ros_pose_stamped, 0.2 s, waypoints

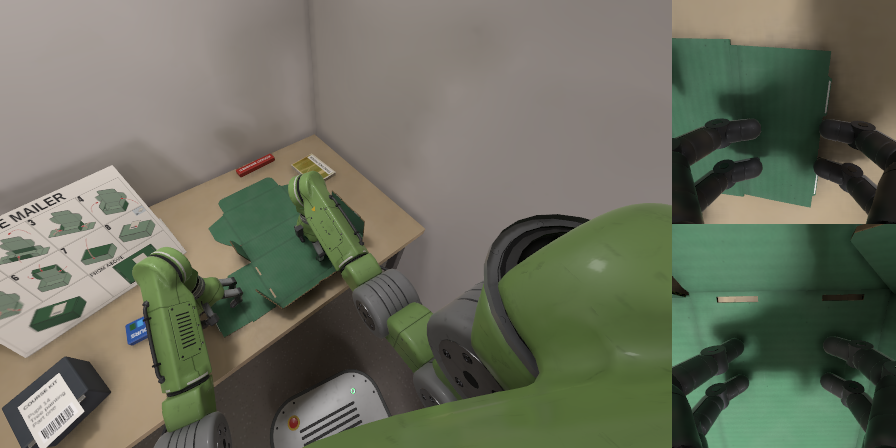R 516 -146 14, 0 0 -100, -97 -24 0, 67, tips 18 -41 143, 18 41 143, -18 41 143, -18 -41 143. L 437 152 13, 3 -11 -99, -24 96 -12, 44, tips 18 35 132, 18 -26 129, -18 -26 129, -18 34 131. Base. Camera 92 -28 720, 54 -24 -81, -41 -91 0
right_pose: {position: {x: 0.5155, y: -0.1457, z: 0.0137}, orientation: {x: 0.788, y: -0.616, z: 0.002, w: 0.001}}
right_gripper: {position: 0.0668}
right_thumb: {thumb_x: 0.0184, thumb_y: -0.0414, thumb_z: 0.1428}
right_index: {index_x: 0.0184, index_y: 0.0415, index_z: 0.1427}
right_middle: {middle_x: -0.0184, middle_y: 0.0412, middle_z: 0.1425}
right_ring: {ring_x: -0.0184, ring_y: -0.0410, ring_z: 0.1427}
left_pose: {position: {x: 0.4369, y: 0.1523, z: 0.0125}, orientation: {x: -0.119, y: 0.991, z: -0.058, w: 0.007}}
left_gripper: {position: 0.0444}
left_thumb: {thumb_x: 0.0184, thumb_y: 0.0347, thumb_z: 0.1320}
left_index: {index_x: 0.0184, index_y: -0.0256, index_z: 0.1291}
left_middle: {middle_x: -0.0184, middle_y: -0.0256, middle_z: 0.1294}
left_ring: {ring_x: -0.0184, ring_y: 0.0338, ring_z: 0.1313}
base: {forward: 0.0000, left: 0.0000, turn_left: 0.000}

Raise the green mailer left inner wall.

right_pose: {position: {x: 0.5122, y: -0.1450, z: -0.0065}, orientation: {x: 0.786, y: -0.618, z: 0.000, w: 0.000}}
right_gripper: {position: 0.0517}
right_thumb: {thumb_x: 0.0184, thumb_y: -0.0410, thumb_z: 0.1425}
right_index: {index_x: 0.0184, index_y: 0.0348, index_z: 0.1445}
right_middle: {middle_x: -0.0184, middle_y: 0.0408, middle_z: 0.1437}
right_ring: {ring_x: -0.0184, ring_y: -0.0487, ring_z: 0.1438}
left_pose: {position: {x: 0.4399, y: 0.1441, z: 0.0260}, orientation: {x: -0.118, y: 0.991, z: -0.060, w: 0.006}}
left_gripper: {position: 0.0285}
left_thumb: {thumb_x: 0.0185, thumb_y: 0.0280, thumb_z: 0.1302}
left_index: {index_x: 0.0184, index_y: -0.0246, index_z: 0.1288}
left_middle: {middle_x: -0.0184, middle_y: -0.0244, middle_z: 0.1291}
left_ring: {ring_x: -0.0184, ring_y: 0.0251, ring_z: 0.1288}
base: {forward: 0.0001, left: -0.0002, turn_left: 0.000}
